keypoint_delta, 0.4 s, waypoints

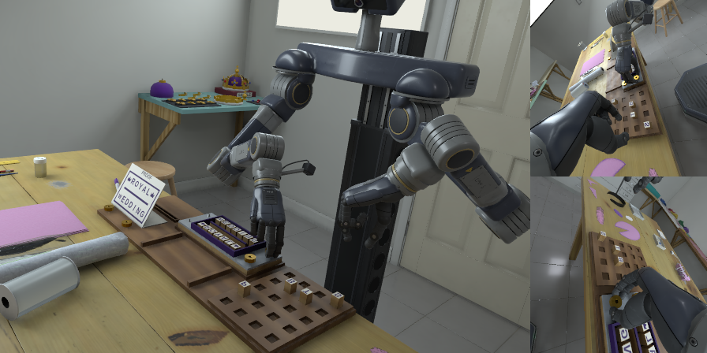R 63 477 919, 1 100 0, 12 0 -99, 19, tips 14 31 124, 23 65 125, 6 65 125, -10 42 56, -22 42 51. L 208 345 737, 0 100 0, 87 0 -50, 13, tips 15 -27 124, 15 -67 126, 7 -44 74, -10 -40 66, -21 -39 59. Base. Camera 530, 3 32 95, 99 -10 0

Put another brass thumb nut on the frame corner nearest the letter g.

R502501500518499480479499518t501506499i499497499m500496499r500500500l500500500 L500500500496500502503500497t500500500i500500500m500500500r500500500l500500500 B500500500
